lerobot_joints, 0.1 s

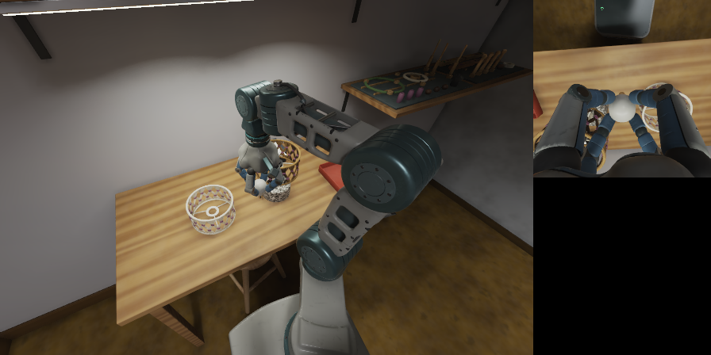R joints 27 -50 -15 114 3 80 -29, 445 22 227, 1 0 -100, 65 76 0, 38, tips 0 -28 157, 28 0 157, 0 29 157, -29 0 156. Torso joints 523. Base. Head -18 45. Camera 17 138 698, 67 -22 -71, -31 -95 0
{"j1.pos": 26.7, "j2.pos": -50.3, "j3.pos": -15.4, "j4.pos": 114.5, "j5.pos": 3.3, "j6.pos": 80.4, "j7.pos": -29.3, "grip.pos": 23, "thumb_x.pos": 0.0, "thumb_y.pos": -27.9, "thumb_z.pos": 156.9, "index_x.pos": 28.0, "index_y.pos": 0.0, "index_z.pos": 156.8, "middle_x.pos": 0.0, "middle_y.pos": 28.7, "middle_z.pos": 157.0, "ring_x.pos": -28.5, "ring_y.pos": 0.0, "ring_z.pos": 156.4, "t1.pos": 523.4, "forward.pos": 0.0, "left.pos": 0.0, "turn_left.pos": 0.0, "pan.pos": -17.9, "tilt.pos": 45.0}

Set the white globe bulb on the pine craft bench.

{"j1.pos": 22.8, "j2.pos": -46.5, "j3.pos": -17.1, "j4.pos": 127.2, "j5.pos": 0.1, "j6.pos": 69.6, "j7.pos": 1.5, "grip.pos": 14, "thumb_x.pos": 0.0, "thumb_y.pos": -12.9, "thumb_z.pos": 150.8, "index_x.pos": 6.6, "index_y.pos": 0.0, "index_z.pos": 146.8, "middle_x.pos": 0.0, "middle_y.pos": 5.8, "middle_z.pos": 146.0, "ring_x.pos": -7.7, "ring_y.pos": 0.0, "ring_z.pos": 146.5, "t1.pos": 523.4, "forward.pos": 0.0, "left.pos": 0.0, "turn_left.pos": 0.0, "pan.pos": -17.9, "tilt.pos": 45.0}
